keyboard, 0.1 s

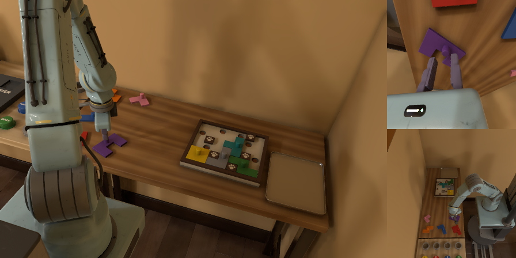R -233 673 766, -1 100 0, -23 0 97, 28. Base. Camera 726, 5 65 76, 100 -7 0

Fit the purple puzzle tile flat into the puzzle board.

> f6 s1
